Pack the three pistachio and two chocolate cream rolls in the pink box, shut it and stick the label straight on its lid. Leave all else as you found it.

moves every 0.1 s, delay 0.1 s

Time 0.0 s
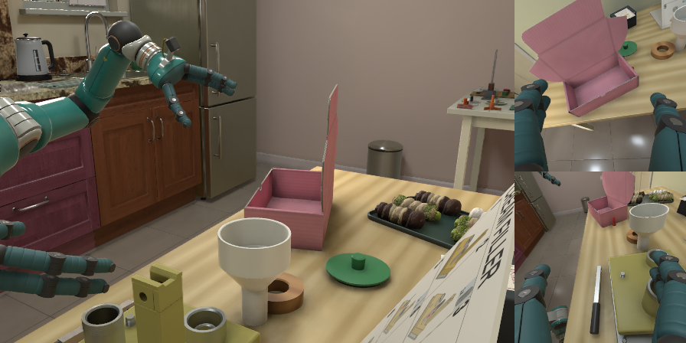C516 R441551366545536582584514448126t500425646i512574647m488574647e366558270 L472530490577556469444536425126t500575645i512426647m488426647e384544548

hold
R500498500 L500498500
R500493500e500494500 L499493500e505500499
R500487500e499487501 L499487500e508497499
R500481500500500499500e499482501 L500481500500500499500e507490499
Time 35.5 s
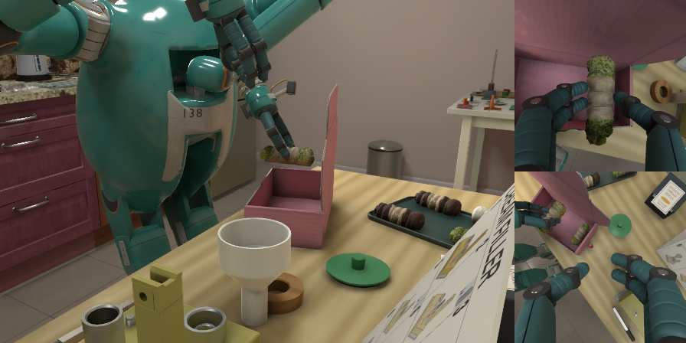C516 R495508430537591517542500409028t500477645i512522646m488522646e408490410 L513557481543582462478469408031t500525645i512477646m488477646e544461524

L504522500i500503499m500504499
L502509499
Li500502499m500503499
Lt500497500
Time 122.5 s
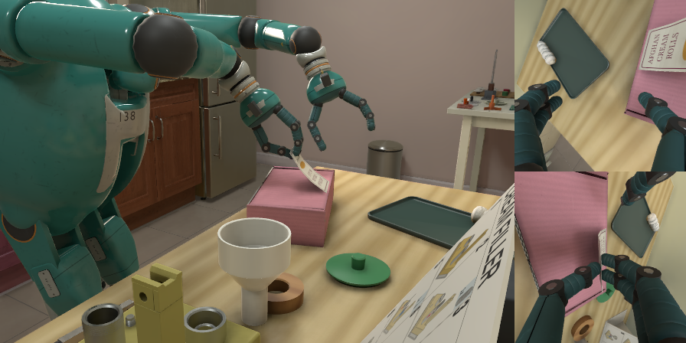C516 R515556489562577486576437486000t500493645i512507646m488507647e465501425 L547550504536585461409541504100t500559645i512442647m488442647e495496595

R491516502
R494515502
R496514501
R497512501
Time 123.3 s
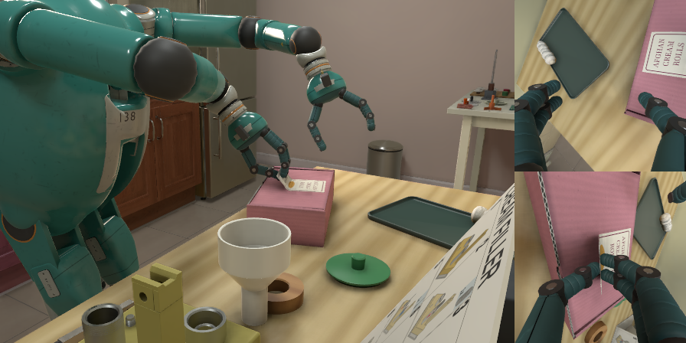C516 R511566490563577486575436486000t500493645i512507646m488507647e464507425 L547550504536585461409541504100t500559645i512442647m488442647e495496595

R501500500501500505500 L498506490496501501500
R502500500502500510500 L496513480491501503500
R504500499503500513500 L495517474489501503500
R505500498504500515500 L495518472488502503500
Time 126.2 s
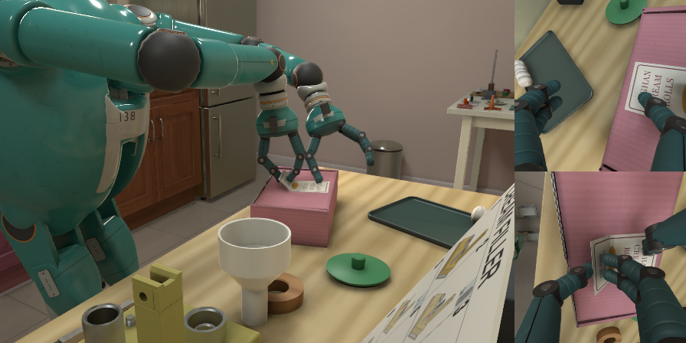C516 R513568490517598496597483481007t500486645i512511646m488511646e465504427 L544565490529576442406534498100t500559646i512442647m488442647e495510590

R497502500501501505500 Lt500502499
R496503500501500505500
R496502500501500504500 Lt500502499
R495502501501500503500t500499500i500499500
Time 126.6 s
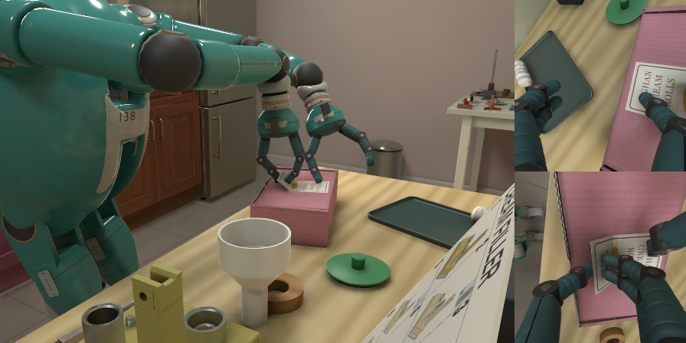C516 R513568490511599497597488480008t500486646i512512646m488512647e466505428 L544565489529576442406534498101t500560645i512442647m488442647e495510590

R494502501500500503500m500499500
R494502502500500503500
R495502501500500503500i500498500 L501506501t500498501
R496502501i500497499m500498500 Lt500497501
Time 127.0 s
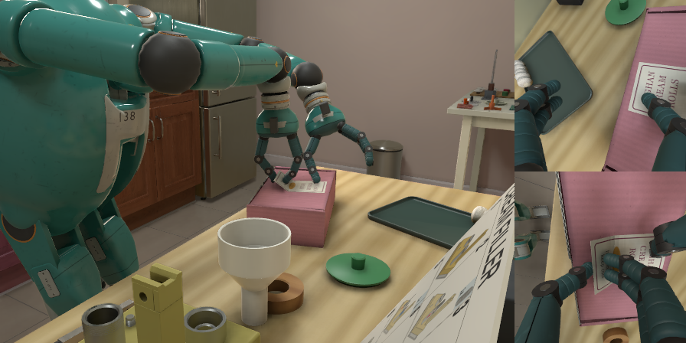C516 R511568490508600498598492480010t500485646i512513646m488512647e466505428 L544565489529576442406534498104t500563644i512442647m488442647e495510590

Rt500501500m500497500 L501505501t500496502
Ri500496499 Lt500495502
Ri500495499 L502505501
R497502501501499502500t500502499m500496499 Lt500495501
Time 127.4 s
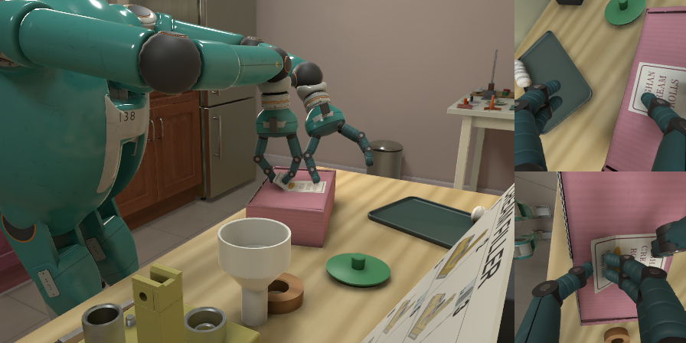C516 R510568490507600498598493480012t500485646i512513647m488513647e466505428 L543565489529576442406534498103t500562645i512442647m488442647e495510590

R497502501502499504500i500494499m500495499 Lt500494501
R496502502502499505500i500493498
R494502503501499506500t500503498m500494498 Lt500494501
R495503502501499506500i500493497m500494498
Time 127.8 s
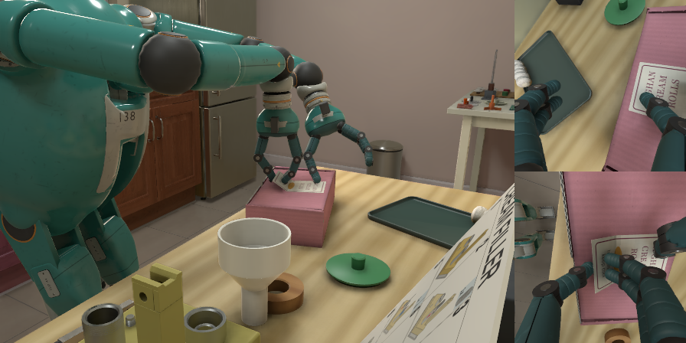C516 R510568490504600500598496480012t500484646i512513647m488513648e466505428 L543565489528577442406534498101t500560645i512442647m488442647e495510590

R495503501502499506500i500492497m500494498
R496503501501500505500t500504498
Rt500505498i500492497m500494498
Ri500492497
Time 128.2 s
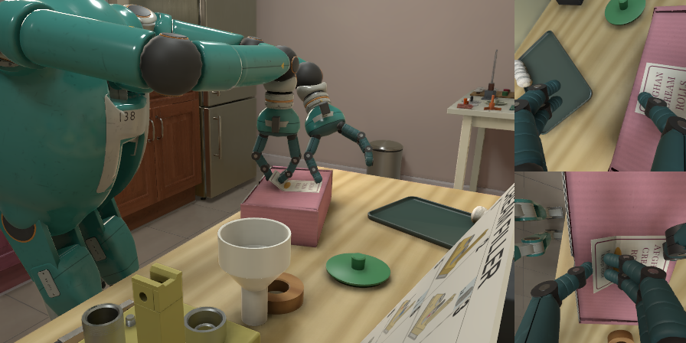C516 R509568491497600501598503481012t500484646i512513647m488512647e466506430 L544565489529576442406534498099t500558646i512442647m488442647e495510590

R497504501t500506498i500491497m500493498
hold
R497503501t500498498i500500497m500503498 Lt500498500
Rt500497498i500502498m500505498
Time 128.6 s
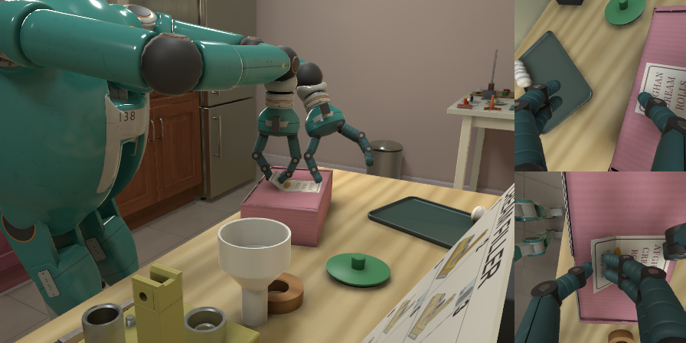C516 R509568491497600501598503481011t500484646i512512647m488512647e466506430 L544565489529576442406534498099t500558646i512442647m488442647e495510590

Rt500495498i500503498m500506498
Rt500494499i500504499m500506499
Rt500493501i500505501m500504501
R498499501t500493501i500505501 Lt500498501
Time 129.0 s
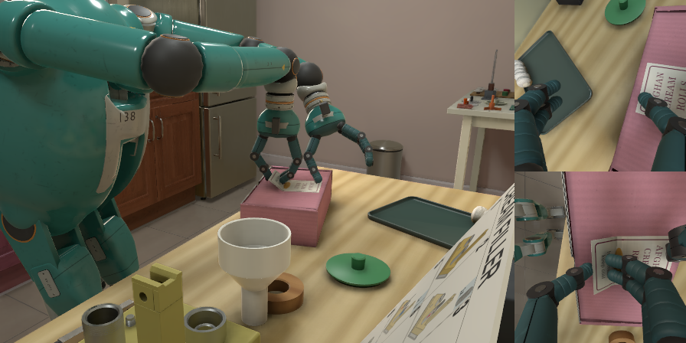C516 R508569491496600501598504481017t500483643i512516644m488518645e466506430 L544565489529576442406534498099t500558645i512442647m488442647e495510590

Rt500493502i500503502
Rt500493502i500502502 L501506501t500498501
Rt500496502 L501507501t500498501
Rt500501501 L502508501
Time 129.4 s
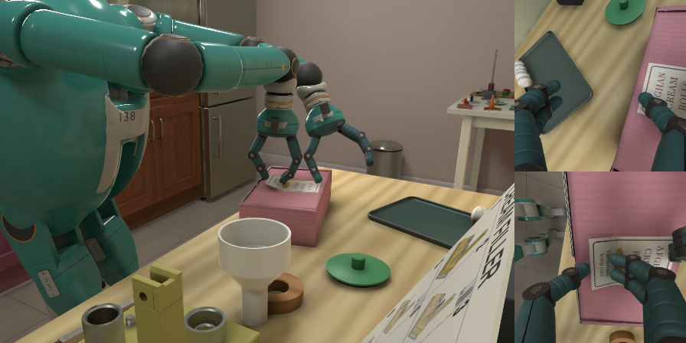C516 R508568491496600501598504481026t500477645i512520646m488520646e466506430 L544565489529576442406534498100t500559646i512442647m488442647e495510590

Rt500503500 L502509501
hold
Lt500499500
Lt500501500
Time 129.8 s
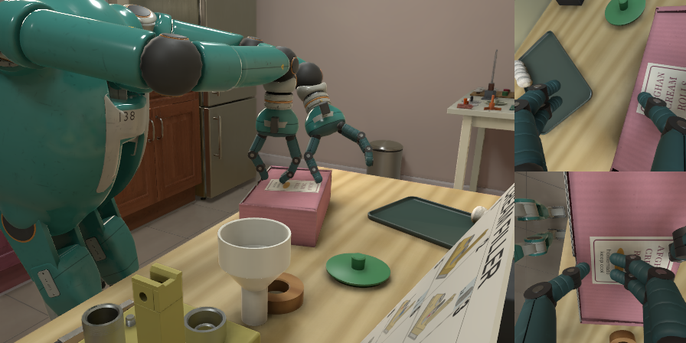C516 R508568491496600501598504481025t500478645i512520647m488520646e466506430 L544565489529576442406534498099t500558646i512442647m488442647e495510590

Lt500501500
hold
R501502500t500498500i500502500m500502500 L502509501
R501503500
R501505499t500495500i500505500m500505500 Lt500501501
R501505499
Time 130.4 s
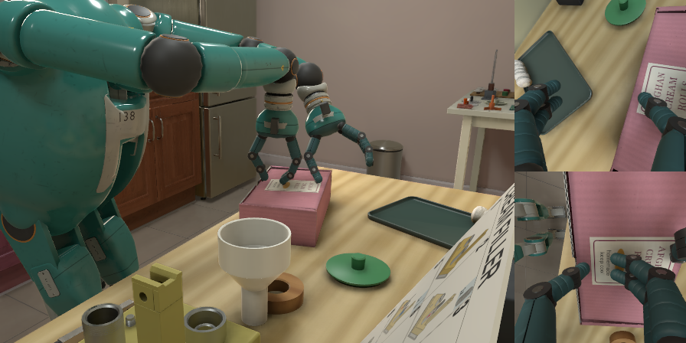C516 R508569491496600501598504481028t500477645i512522647m488521646e466507430 L544565489528576442406534498099t500558645i512442647m488442647e495510590

R501505500t500495500i500506500m500506500
R501505500t500496500 Lt500502500
R500505500t500495500i500510501m500508501
R500505500i500511501m500509501
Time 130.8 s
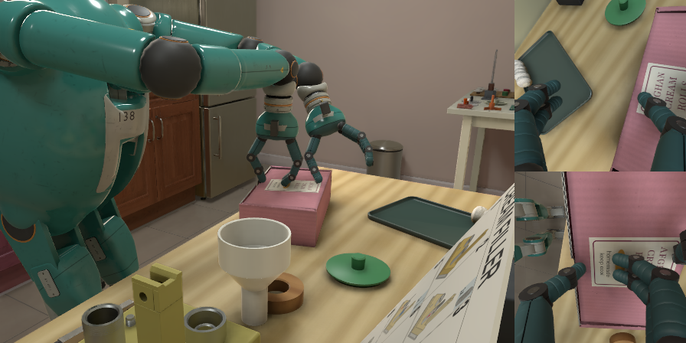C516 R508570491496600501598504481035t500472645i512523645m488524645e466507430 L544565489529576442406534498099t500558646i512442647m488442647e495510590

R499505500t500495500i500514501m500512501 Lt500503500
R499505500i500515502m500513502
R499505500t500495500i500517502m500516502
R499505500i500516502m500515502
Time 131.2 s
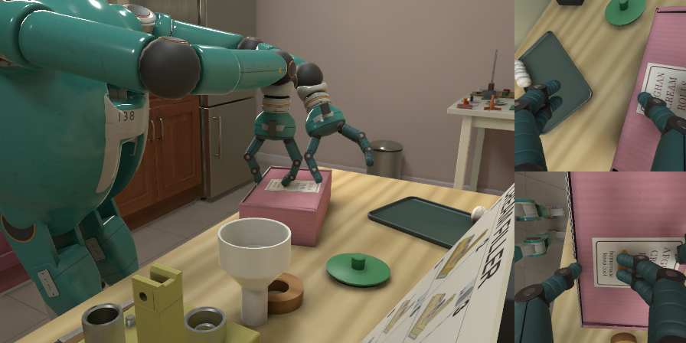C516 R507570492497600501598503481045t500467645i512529645m488529645e466507429 L544565489529576442406534498099t500558646i512442647m488442647e495510590

R500506499i500515501m500515501
Ri500513501m500512501 Lt500504500
Rm500511501 Lt500504499
hold
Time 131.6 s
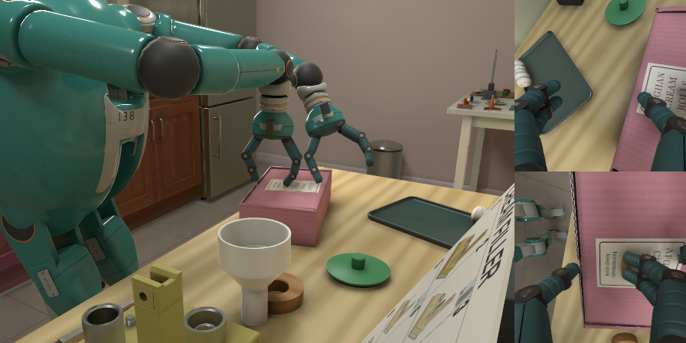C516 R506570492497600501598503481057t500464645i512538646m488537646e465507429 L544565489529576442406534498099t500558646i512442647m488442647e495510590

Ri500508502m500509502 Lt500505499
R501502498
R500495498500500502500i500507502m500508502
R496491500i500504501m500504501e500492498 L501503501
R489492503i500495500m500496500e499493496 L500492501
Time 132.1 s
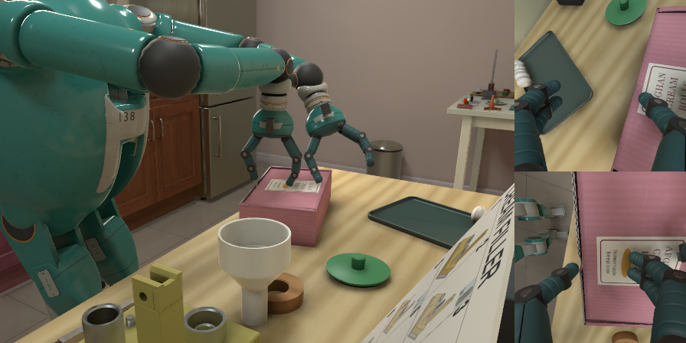C516 R505568492496600501598504481064t500464645i512545648m488545648e465507429 L544565489529576442406534498100t500559645i512442647m488442647e495510590

R485498505i500492499m500492499 L500481505
R487506504i500492499m500492499 L500474510t500499500
R493509502i500495499 L500475521t500497501
R498511500 L501478532
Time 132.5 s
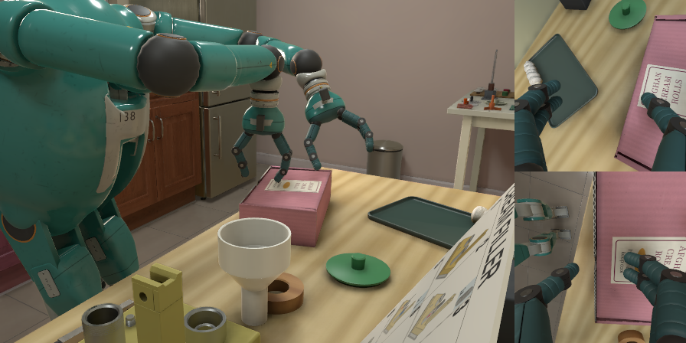C516 R500568493496600501598504481057t500464645i512537647m488537647e465506427 L544556493530576443407536498103t500562645i512442647m488442647e495506593

R500509500 L501481539
Rm500499500 L501483540t500499500
R499505500 L501485535
L501489527
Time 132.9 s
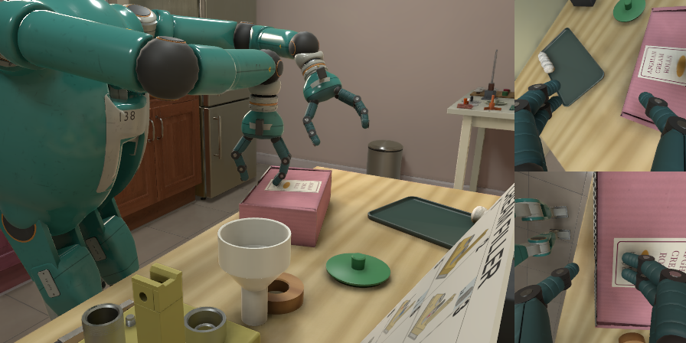C516 R500570493497600501598503481055t500464645i512535646m488536646e465507427 L545547509531576443407536498100t500559646i512442647m488442647e490500606

L500493516
L500498506
hold
Ri500500501 L501501500
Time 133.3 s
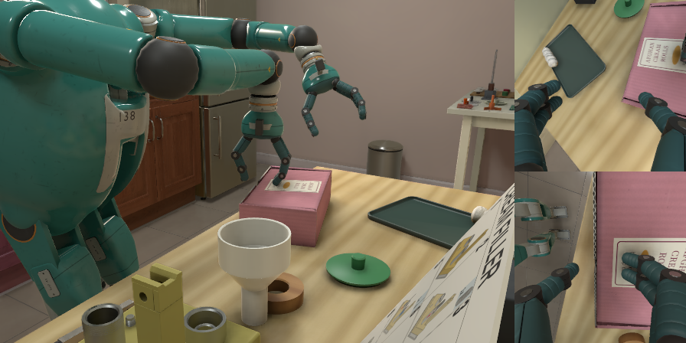C516 R500570493497600501598503481055t500464645i512535646m488535646e465507427 L544545515530576443407536498100t500559646i512442647m488442647e487497612

hold
R499498500
R499487500
R500476498501500499500
R500472493501501497500
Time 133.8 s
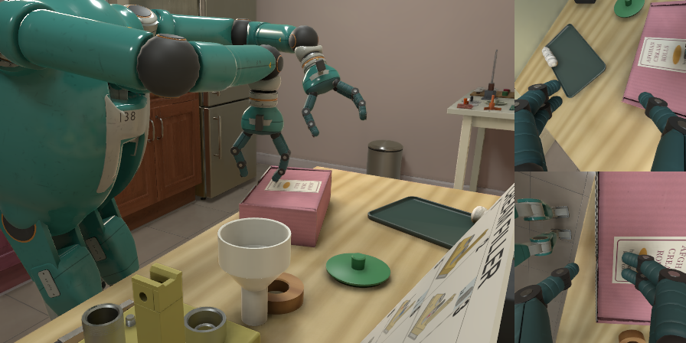C516 R500566493497600501598504481055t500464645i512536647m488536647e465506427 L545545515530576443407536498100t500559646i512442647m488442647e487497612

R499475485502502493500
R500480476503503489500
R500482470503504486500
R500483468503504485500
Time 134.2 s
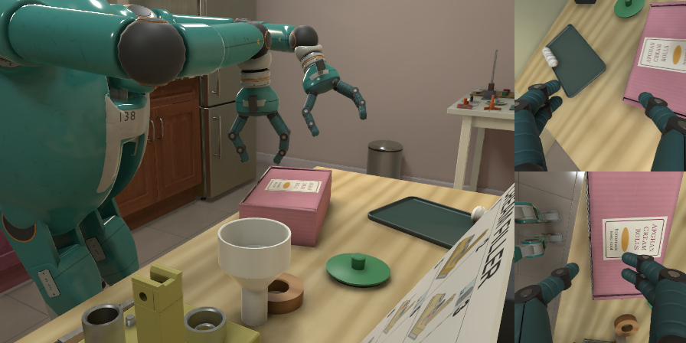C516 R500555485510599505597491477055t500464645i512535647m488536647e461500417 L545545515530576443407536498100t500559646i512442647m488442647e487497612

R501483468504504485500i500500499e473490462
R501485469504504486500
R500486473503503488500
R500490480502502491500
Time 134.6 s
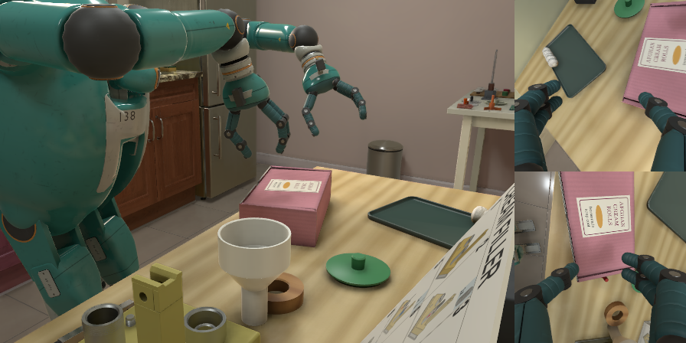C516 R501547471533594509591471470055t500464645i512535646m488536647e450496401 L545545515530576443407536498100t500559646i512442647m488442647e487497612

R501494488501502494500
hold
hold
hold
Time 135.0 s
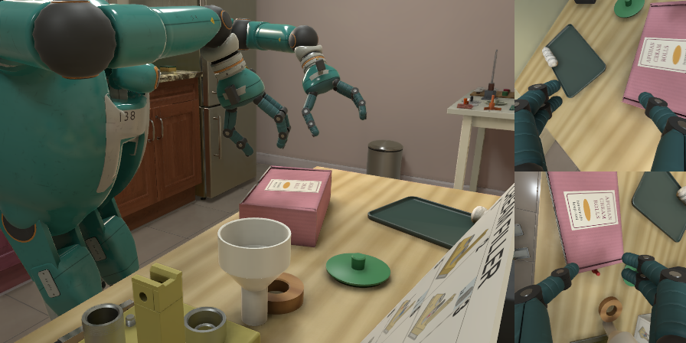C516 R502545467540591509588464468055t500464645i512535646m488536647e443495395 L545545515530576443407536498100t500559646i512442647m488442647e487497612

hold
hold
hold
hold
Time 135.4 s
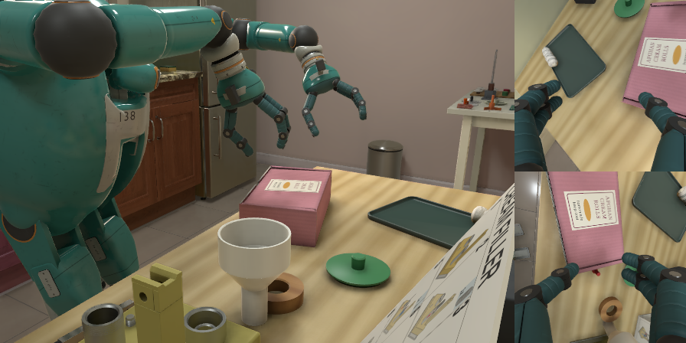C516 R502545467540591509588465468055t500464645i512535646m488536647e444495395 L545545515530576443407536498100t500559646i512442647m488442647e487497612

hold
hold
hold
hold
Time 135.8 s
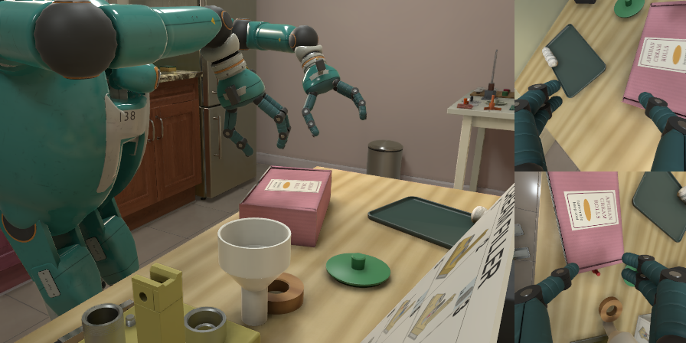C516 R502545467540591509588465468055t500464645i512535646m488536647e444495395 L545545515530576443407536498100t500559646i512442647m488442647e487497612

done
